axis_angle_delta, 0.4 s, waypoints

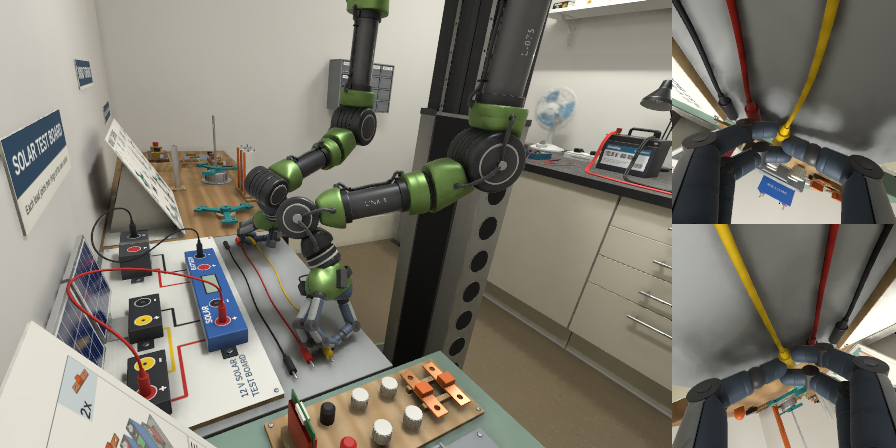R 375 -219 10, 28 -61 -74, 94 0 35, 0, tips 0 -6 127, 12 14 130, -12 2 128. L 375 240 9, 27 61 -75, -94 -1 -35, 0, tips 0 7 126, 12 -13 131, -12 1 126. Base. Camera 608 632 421, -46 -80 -37, -88 47 8

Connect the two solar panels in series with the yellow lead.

right position: 0.8 4.3 6.7; rotation: 0.87 -0.35 -0.35 19.7; thumb: 0.0 0.9 -0.5; index: 0.0 -1.3 -0.7; middle: 0.0 -0.4 -0.2
left position: 1.2 -0.1 4.9; rotation: -0.78 -0.41 0.47 21.6; thumb: 0.0 -0.5 -0.1; index: 0.0 1.4 -0.7; middle: 0.0 -0.1 0.1
